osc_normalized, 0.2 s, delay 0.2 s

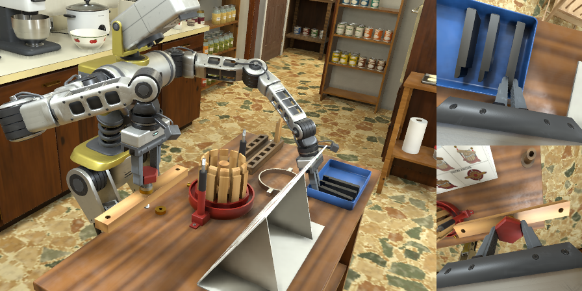R 386 -393 279, 0 0 -100, -3 -100 0, 48. L 645 205 30, 36 -1 -93, -5 -100 0, 8. Base. Camera 891 -1066 764, -40 81 -44, 88 47 7

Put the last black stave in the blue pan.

[0.000, 0.000, 0.000, 0.000, 0.000, 0.000, 0.31, 0.000, 0.000, 0.000, -0.004, 0.005, -0.002, 0.53, 0.000, 0.000, 0.000]
